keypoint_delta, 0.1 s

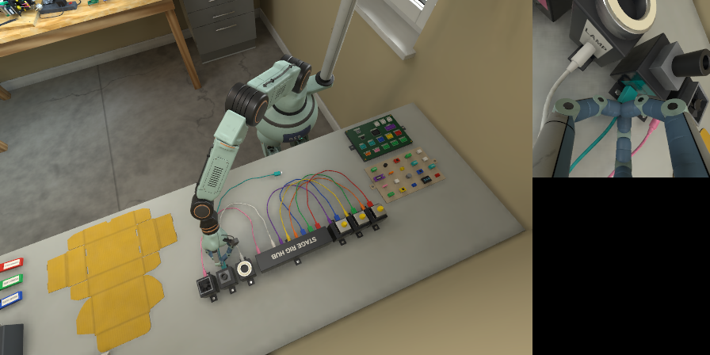R -206 978 140, 14 80 -58, -81 -25 -54, 0, tips 0 -8 133, 6 3 132, -6 8 136. Base. Camera 1019, -4 90 44, 100 4 0

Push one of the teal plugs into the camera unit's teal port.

R506502490512504508488496492t500518485i480488480m523482473 B500500500
